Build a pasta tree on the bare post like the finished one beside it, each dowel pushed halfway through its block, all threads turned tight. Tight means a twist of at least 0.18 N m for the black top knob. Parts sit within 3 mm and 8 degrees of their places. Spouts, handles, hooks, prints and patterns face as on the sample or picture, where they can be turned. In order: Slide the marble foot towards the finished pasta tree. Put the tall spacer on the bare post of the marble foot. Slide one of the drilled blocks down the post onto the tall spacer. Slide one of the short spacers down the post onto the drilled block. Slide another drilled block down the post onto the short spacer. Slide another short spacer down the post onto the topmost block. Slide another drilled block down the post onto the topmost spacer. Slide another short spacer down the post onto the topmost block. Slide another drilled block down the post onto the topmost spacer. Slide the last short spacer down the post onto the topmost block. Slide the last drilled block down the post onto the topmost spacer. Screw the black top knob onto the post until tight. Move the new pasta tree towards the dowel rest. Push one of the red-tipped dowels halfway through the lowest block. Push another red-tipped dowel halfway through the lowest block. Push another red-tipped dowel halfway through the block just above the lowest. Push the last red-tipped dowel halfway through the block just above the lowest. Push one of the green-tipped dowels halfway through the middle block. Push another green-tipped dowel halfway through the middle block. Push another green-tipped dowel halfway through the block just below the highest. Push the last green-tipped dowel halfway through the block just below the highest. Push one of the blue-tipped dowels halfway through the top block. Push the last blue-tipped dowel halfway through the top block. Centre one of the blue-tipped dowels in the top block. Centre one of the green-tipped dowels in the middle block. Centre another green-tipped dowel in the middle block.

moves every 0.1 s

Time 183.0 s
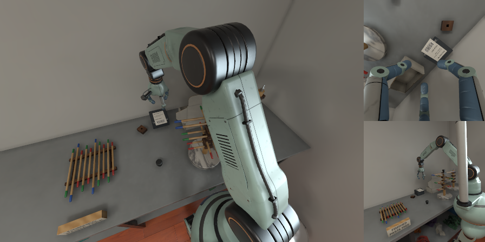C550 R469629385500599512455489589062t500461647i534519647m466519647e514533309 E478550

R462537494498487501500
R464539494499487501500
R467541495499488501500
R469543496499488501500
R471545497499487501500
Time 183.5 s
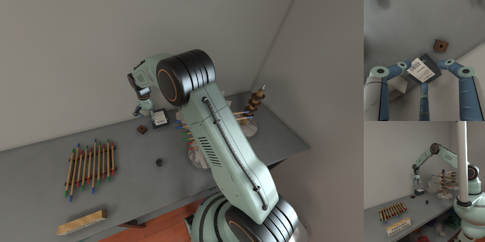C550 R450652382497600509435492576062t500461647i534519647m466519647e501546316 E478550

R474546498499488502500
R476548499499488502500
R480549502499488501500
R484547503500489501500
R488537503500492502500
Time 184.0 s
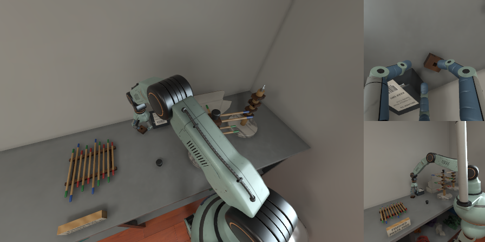C550 R439677382494600505420492560062t500461647i534519647m466519647e491566323 E478550

R493525502500495501500
R497513501500497501500
R498505500
hold
hold
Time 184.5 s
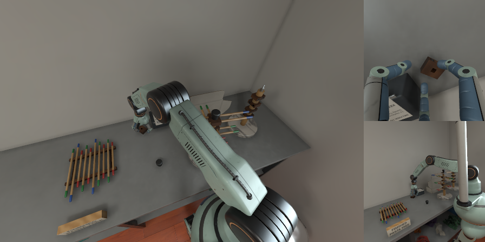C550 R437682383493600505418491557062t500461647i534519647m466519647e489572325 E478550

hold
hold
hold
R500505500
R500511500
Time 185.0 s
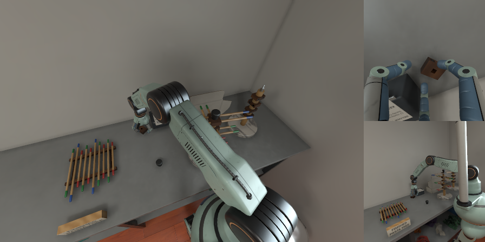C550 R437684383493600505418491557062t500461647i534519647m466519647e489572325 E478550

R500515500500499499500
R500515500
R500514500
R500511500
R500507500
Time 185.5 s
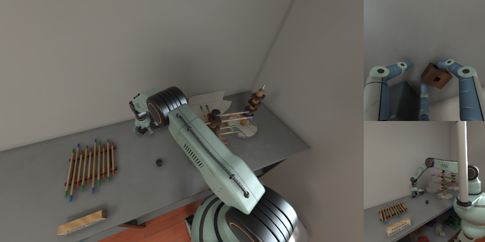C550 R437691383494600505418492556062t500461647i534519647m466519647e488578326 E478550

hold
hold
Rt500505500i495497500m504497500
hold
Rt500505500i495497500m505497500
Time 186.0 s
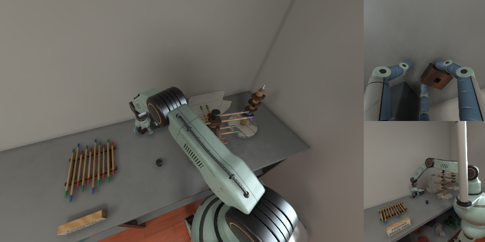C550 R437691383493600505418492556053t500466647i530517647m470517647e488578326 E478550

Rt500505500i495497500m505498500
Rt500505500i495497500m505498500
Rt500505500i495497500m505498500
Rt500505500i495497500m505497500
Rt500505500i499500500m501500500
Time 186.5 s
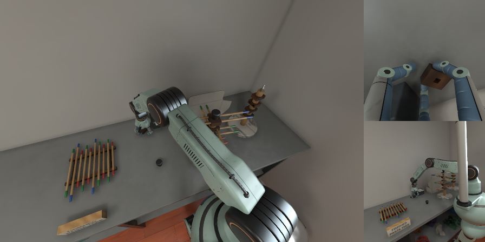C550 R437691383493600505418492556041t500473647i525513647m474514647e488578326 E478550

Rt500505500m500500499
Rt500505500
Rt500505500
Rt500505500
Rt500505500
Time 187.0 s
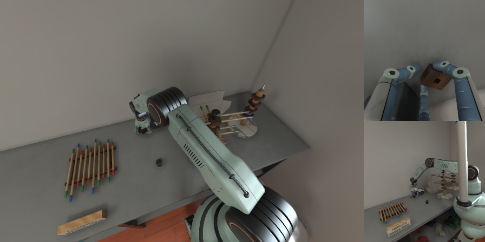C550 R437691383493600505418492556036t500481647i525514647m473515646e488578326 E478550

Rt500505500
Rt500505500m500501500
Rt500505500
Rt500505500
Rt500505500
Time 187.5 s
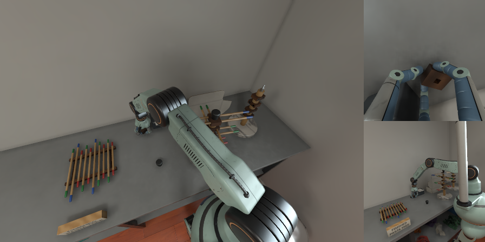C550 R437691383493600505418492556031t500489647i525514647m473516646e488578326 E478550

Rt500505500
Rt500505500
Rt500502499i496498499m502499500
Rt500507495i487493495m511494496
Rt500513491i478488489m521488491
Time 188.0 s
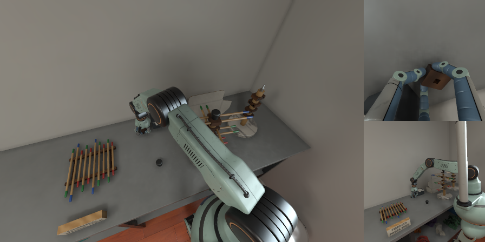C550 R437691383493600505418492556025t500496645i524512647m473514646e488578326 E478550

Rt500517488i472485484m528485485
Rt500515490
Ri472488485m528487486
Rt500514491
hold
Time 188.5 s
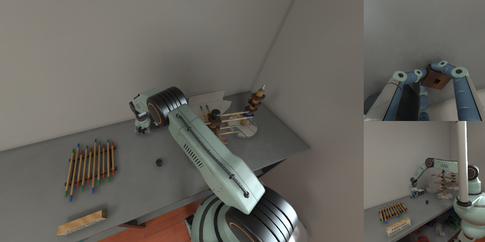C550 R437691383493600505418492556023t500497644i524511646m473513646e488578326 E478550

Ri471489485
hold
hold
R501491500i471490485m529488486
R502480499
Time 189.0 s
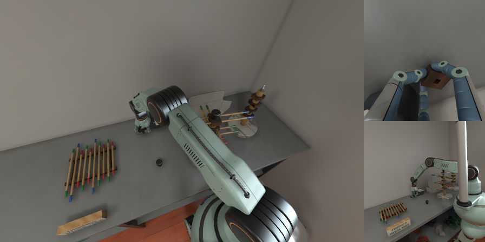C550 R438689382493600505418492556023t500497643i524511646m473513646e488577326 E478550

R504468498500501500500
R506460496500502500500t500512492m529489485
R510454495500503500500
R514450495501503500500
R519450495501502500500
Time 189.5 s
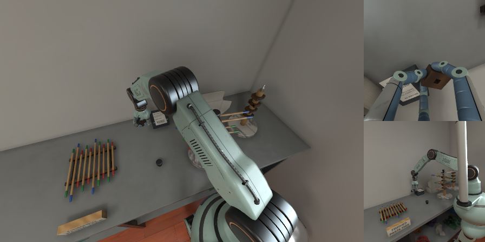C550 R443665380493600507420490559023t500497643i524511646m473513646e494558321 E478550

R522451495500502500500i470491484
R525453496500502500500
R528454496500502500500
R531456497t500511493m530489485
R534459498499501500500
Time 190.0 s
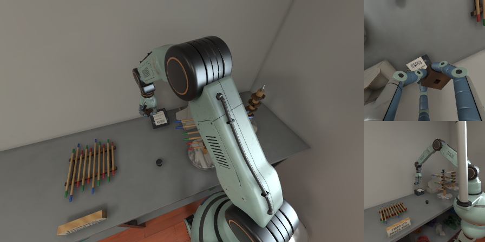C550 R458640378492599507422489562023t500497643i524511646m473513646e507539312 E478550

R537461498
R539463499500501499500
R541465499
R542468499t500510494m530490485
R544470501500501500500
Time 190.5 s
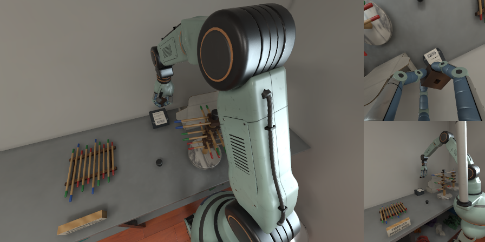C550 R480621378492599508423489563023t500497643i524511646m473513646e521526303 E478550

R546472502t500514491i473487485m527486486
R547474502
R547476502
R548478503500501499500
R549480504
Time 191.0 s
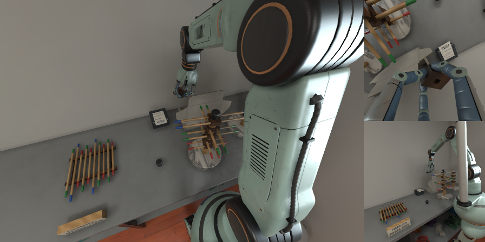C550 R506608379492599508424489564023t500497643i524511646m473513646e533519295 E478550

R551483505500502500500
R552487506500503500500
R552490507501503499500
R552492508501504499500
R552493507501505500500
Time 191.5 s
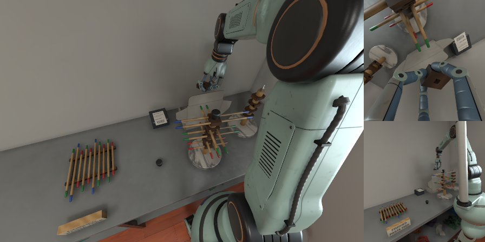C550 R534601383492599509428488568023t500497643i524511646m473513646e542517293 E478550

R553495507501505500500
R553496507502506500500
R552497507502507500500
R553497507502507500500
R554497507501507501500
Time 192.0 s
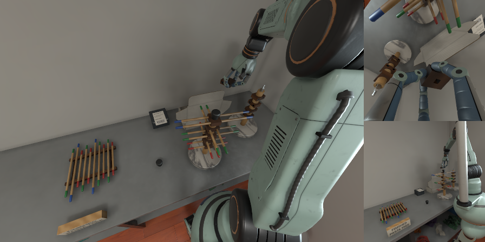C550 R563599387492599513436484576023t500497643i524511646m473513646e550518295 E478550

R554496506501507501500
R553497506502508501500
R553497506503509501500
R553498506502510501500
R553500507502511502500
